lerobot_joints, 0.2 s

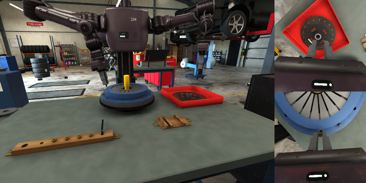R joints 106 63 -123 137 -59 -11 -82, 334 -170 970, 11 19 -97, 87 -49 0, 12. L joints 121 70 -123 112 -83 8 0, 423 349 1046, 0 0 -100, 77 -63 0, 20. Torso joints 807. Base. Camera 1068 -154 1135, -93 21 -29, 22 98 -1
{"right_j1.pos": 105.8, "right_j2.pos": 63.0, "right_j3.pos": -123.2, "right_j4.pos": 137.4, "right_j5.pos": -58.7, "right_j6.pos": -11.2, "right_j7.pos": -81.8, "right_grip.pos": 10, "left_j1.pos": 121.4, "left_j2.pos": 69.9, "left_j3.pos": -122.9, "left_j4.pos": 111.7, "left_j5.pos": -83.1, "left_j6.pos": 8.4, "left_j7.pos": 0.0, "left_grip.pos": 18, "t1.pos": 806.8, "forward.pos": 0.0, "left.pos": 0.0, "turn_left.pos": 0.0}

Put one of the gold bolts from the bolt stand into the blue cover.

{"right_j1.pos": 103.7, "right_j2.pos": 62.9, "right_j3.pos": -122.6, "right_j4.pos": 136.5, "right_j5.pos": -58.2, "right_j6.pos": -12.3, "right_j7.pos": -82.8, "right_grip.pos": 0, "left_j1.pos": 121.6, "left_j2.pos": 69.8, "left_j3.pos": -122.8, "left_j4.pos": 111.7, "left_j5.pos": -83.4, "left_j6.pos": 8.6, "left_j7.pos": 0.0, "left_grip.pos": 18, "t1.pos": 804.9, "forward.pos": 0.1, "left.pos": -0.1, "turn_left.pos": 0.0}
